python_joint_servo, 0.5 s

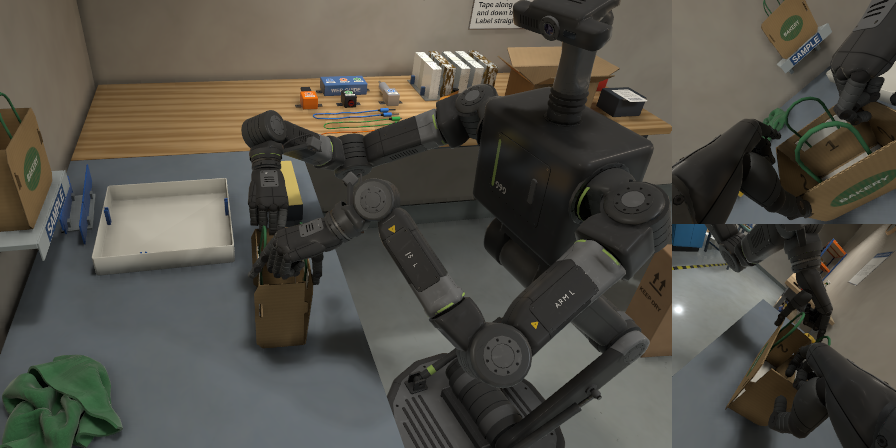R joints 58 30 -27 85 85 -88 -44, 540 -141 139, 5 21 -98, 20 96 21, 17, tips 17 24 106, 17 70 108, 6 43 74, -10 40 66, -22 39 60. L joints 63 12 -47 102 21 -91 40, 571 7 164, 24 -5 -97, -95 22 -24, 69, tips 19 9 123, 15 -105 124, 6 -44 74, -10 -40 66, -22 -39 59. Torso joints 241. Base. Camera 790 703 799, -33 -74 -58, -93 37 5
right.servo_j([1.019, 0.522, -0.475, 1.483, 1.492, -1.532, -0.761])
right.gripper.move(0.017)
right.move_thumb(0.017, 0.024, 0.106)
right.move_index(0.017, 0.070, 0.108)
right.move_middle(0.006, 0.043, 0.074)
right.move_ring(-0.010, 0.040, 0.066)
right.move_little(-0.022, 0.039, 0.060)
left.servo_j([1.099, 0.212, -0.818, 1.778, 0.359, -1.581, 0.705])
left.gripper.move(0.069)
left.move_thumb(0.019, 0.009, 0.123)
left.move_index(0.015, -0.105, 0.124)
left.move_middle(0.006, -0.044, 0.074)
left.move_ring(-0.010, -0.040, 0.066)
left.move_little(-0.022, -0.039, 0.059)
torso.move(0.241)
base.move(0.000, 0.000, 0.000)

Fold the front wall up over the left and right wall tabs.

right.servo_j([1.010, 0.519, -0.480, 1.472, 1.489, -1.531, -0.768])
right.gripper.move(0.018)
right.move_index(0.017, 0.070, 0.107)
right.move_middle(0.006, 0.044, 0.079)
right.move_ring(-0.011, 0.040, 0.066)
right.move_little(-0.021, 0.039, 0.059)
left.servo_j([1.233, 0.202, -0.889, 1.590, 0.585, -1.628, 0.716])
left.gripper.move(0.067)
left.move_thumb(0.019, 0.008, 0.123)
left.move_middle(0.006, -0.043, 0.075)
left.move_ring(-0.010, -0.041, 0.067)
